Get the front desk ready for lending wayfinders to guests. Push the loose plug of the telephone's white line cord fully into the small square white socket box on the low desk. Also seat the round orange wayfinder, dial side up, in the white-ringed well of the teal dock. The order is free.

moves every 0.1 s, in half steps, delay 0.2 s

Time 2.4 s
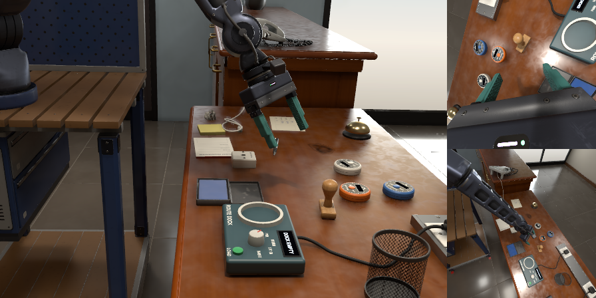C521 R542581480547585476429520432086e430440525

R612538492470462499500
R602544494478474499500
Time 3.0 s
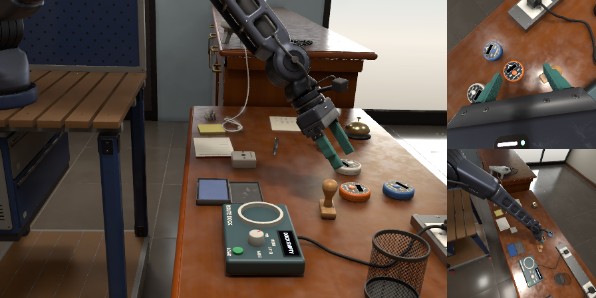C521 R572592479555579473455500411086e450461527

Re509514500
hold
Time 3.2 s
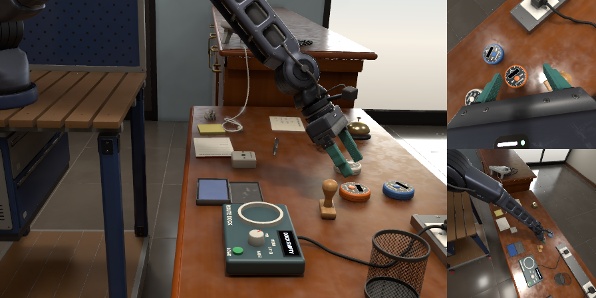C521 R576596478556578473455500411086e453467526

hold
R506522511498498499500
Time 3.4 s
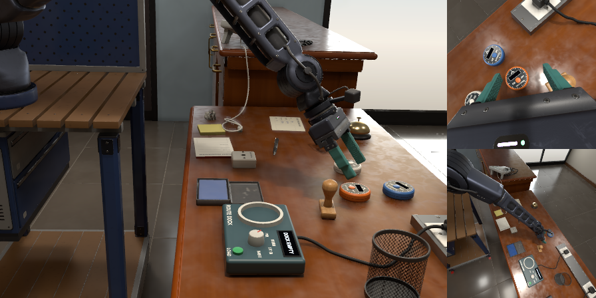C521 R577596478556578472455500411086e454468526

R513542524498496499500
R515552529
